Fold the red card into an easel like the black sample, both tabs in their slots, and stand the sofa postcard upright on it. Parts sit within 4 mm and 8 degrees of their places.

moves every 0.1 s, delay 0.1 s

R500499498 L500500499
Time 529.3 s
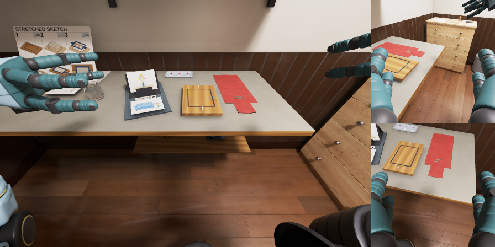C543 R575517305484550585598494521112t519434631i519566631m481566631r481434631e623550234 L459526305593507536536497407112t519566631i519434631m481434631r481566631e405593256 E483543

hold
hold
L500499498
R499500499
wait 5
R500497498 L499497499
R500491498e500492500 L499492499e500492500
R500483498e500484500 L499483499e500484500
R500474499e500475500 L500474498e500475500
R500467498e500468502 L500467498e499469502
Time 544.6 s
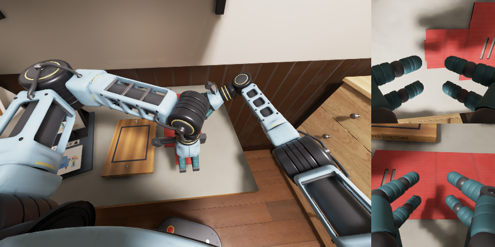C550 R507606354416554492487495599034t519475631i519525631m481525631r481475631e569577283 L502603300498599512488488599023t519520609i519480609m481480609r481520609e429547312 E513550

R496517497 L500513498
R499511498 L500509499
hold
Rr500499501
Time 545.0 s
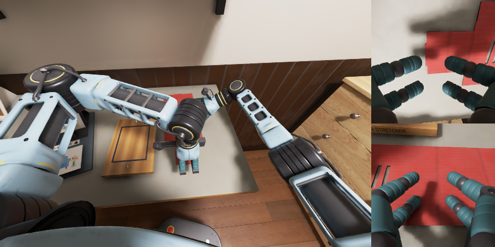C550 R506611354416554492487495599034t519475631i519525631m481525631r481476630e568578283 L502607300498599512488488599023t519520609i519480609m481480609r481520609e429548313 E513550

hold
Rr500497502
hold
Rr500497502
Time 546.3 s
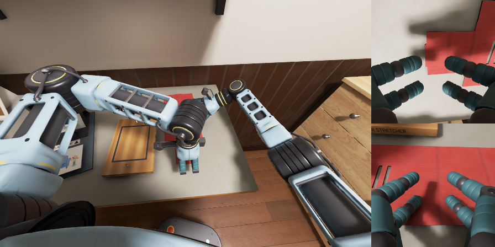C550 R506610354416554492488496599034t519475631i519525631m481525631r481476631e567578283 L502608301498599512488488599023t519520609i519480609m481480609r481520609e429549313 E513550

L501535499514500501500
R500507499 L501531500
Rr500494502 L499520503504500500500
L499510506
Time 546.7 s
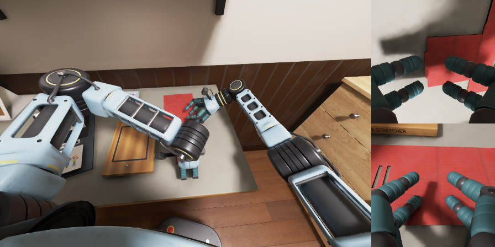C550 R506610354416554492488496599034t519475631i519525631m481525631r481476631e567578284 L502618301497597525488475596023t519520609i519480609m481480609r481520609e433552314 E513550

Rr500493502 L499503507
L499501509
L499500508
Rr500492502 L499499507
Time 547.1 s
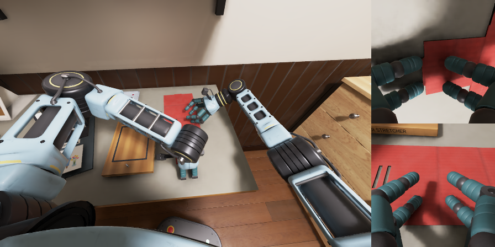C550 R506611354416554492488496599034t519475631i519525631m481525631r481476631e567578284 L502619303497597526488474596023t519520609i519481609m481481609r481520609e432552314 E513550

Rr500491502 L499498505e497494500
L499496505
L499495504
Rr500490502 L500494503i500502500
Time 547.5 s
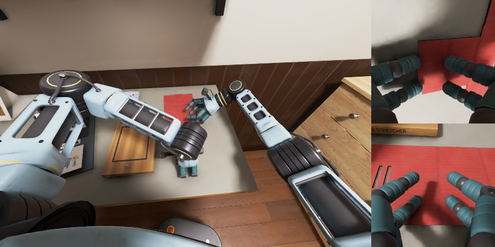C550 R506611354416554492488495599034t519475631i519525631m481525631r481476631e567578284 L502619304497597526488474596026t519520609i519478610m481478610r481520609e432552314 E513550

Rr500490503 L500491503i500503499m500503499
L500490503i500504498m500504498
Rr500489502 L499488505
Rr500489502 L499488506i500505498m500505498
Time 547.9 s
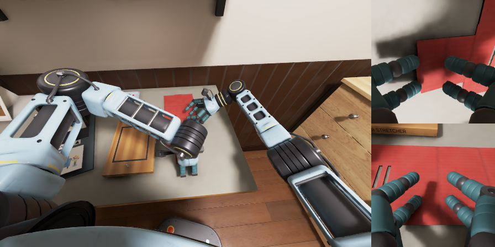C550 R506611354416554492488496599034t519475631i519525631m481525631r481476631e567578284 L502617304497597526489474596026t519520609i519478610m481478610r481520609e432550314 E513550

L499489509i500505498m500505498
Rr500488502 L499490511i500506498
L499491515m500506497
Rr500486502 L499491517i500507497m500507497
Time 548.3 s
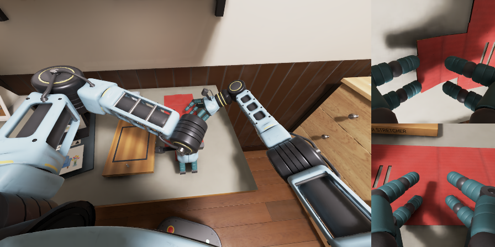C550 R506611354416554492488495599034t519475631i519525631m481525631r481478631e567578284 L501613306497597526489474596026t519520609i519478610m481478610r481520609e430549314 E513550

Rr500484503 L498493519
Rr500482503 L498495518i500504498m500504498
Rr500483503 L498497515501500500500i500498501m500499501
Rr500483503 L498499514m500497502
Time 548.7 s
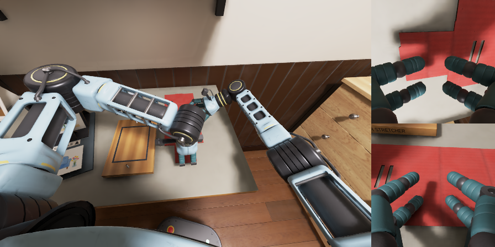C550 R506611354416554492488495599034t519475631i519525631m481525631r481478630e567578283 L501611311497597526488474596020t519520609i519484608m481484607r481520609e428548312 E513550

Rr500482503 L498502514502500500500i500497501
Rr500481503 L498505513
L499507506500500500500m500499500
Rr500480503 L500509499498500500500t500495500i500504500m500504500r500495500
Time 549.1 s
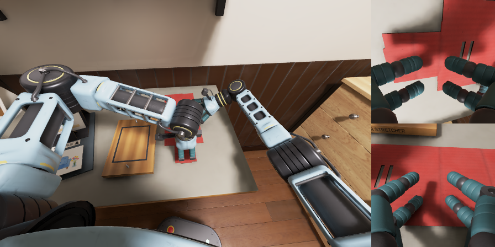C550 R506611354416554492488495599034t519475631i519525631m481525631r481478630e567578283 L500612316497596527488473596023t519520609i519481609m481481609r481520609e427548312 E513550

Rr500479503 L501509491495500500500t500497498i500505498m500505497r500495497
L502509486492500499500t500496500i500504500m500503500r500496500
Rr500478503 L502506488493500499500t500497498i500505497m500505497r500494497
Lt500500501i500499501m500500501r500500501
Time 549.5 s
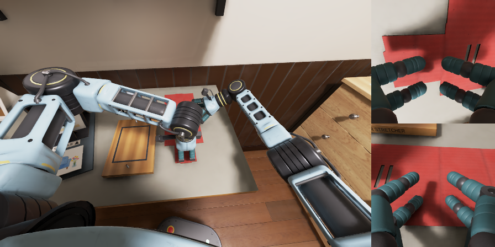C550 R506611354416554492488495599034t519475631i519525631m481525631r481477630e567578283 L500615313497598522488478597014t519516608i519485608m481485608r481515608e427550312 E513550

Rr500477502 Lt500500501i500499501r500501501
Rr500476502
L500500499i500500501
Rr500475502
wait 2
Rr500474502 L500500499
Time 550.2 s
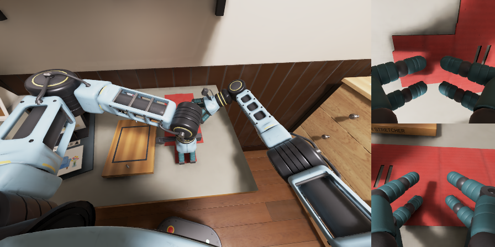C550 R506611354416554492488495599034t519475631i519525631m481525631r481477631e567578283 L500615312498598519488481597014t519515609i519485609m481485609r481515609e427551312 E513550

hold
Rr500473502
L500500499
Rr500472502
hold
Rr500471501
L500499495501500500500t500505500i500495500m500495500r500505500
Rr500471501 L501498488503501500500
R500508497r500472501 L502496480505501501500
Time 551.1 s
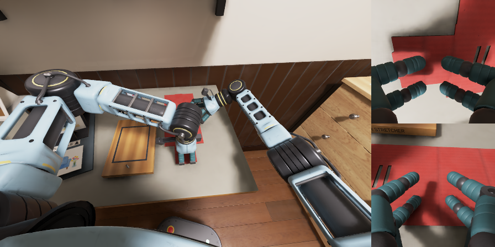C550 R506611354416554492488495599034t519475631i519525631m481525631r481475631e567578283 L500615310498598520488480597020t519519609i519482609m481482609r481518609e427551312 E513550

L502495476506501501500t500501500
R500509496 L502498477505501501500
L502505481
L501513487
